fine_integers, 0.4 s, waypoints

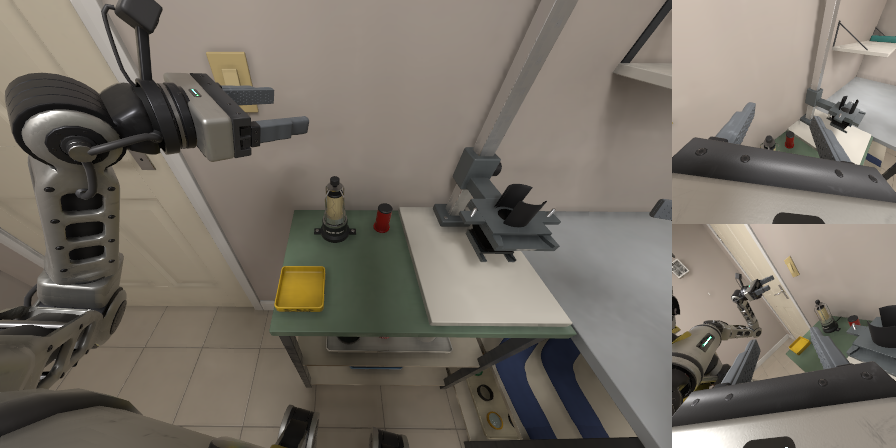R 333 -294 358, 26 96 -10, 89 -28 -35, 71. L 432 158 395, 80 -58 -16, -60 -77 -20, 77. Base. Head 11 45. Camera 119 16 507, 69 14 -71, 20 -98 0
33332,-29440,35815,-16053,-8125,-10921,7112,43217,15757,39513,20190,-8940,18301,7701,0,0,0,2002,7933

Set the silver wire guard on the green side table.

40380,-16519,31662,-20326,-6920,-10572,4612,46517,23007,31821,25335,-5652,14519,7700,-2,3,-3,2003,7915
